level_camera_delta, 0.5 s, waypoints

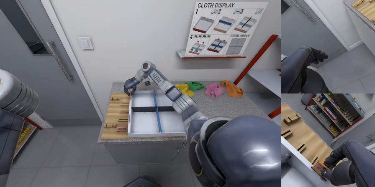R -73 526 531, -7 100 5, -98 -6 -20, 0, tips 15 41 124, 21 54 126, 6 52 125, -10 43 56, -22 42 51. L -486 381 37, 1 100 0, 11 0 -99, 96, tips 15 12 123, 21 -106 124, 4 -106 125, -13 -107 122, -28 -104 102. Base. Head -26 44. Camera 645, 0 70 71, 100 0 0

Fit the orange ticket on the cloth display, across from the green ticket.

R500505498t497535481i498480491m498484490r500500500l500500500 L500500500 B500500500
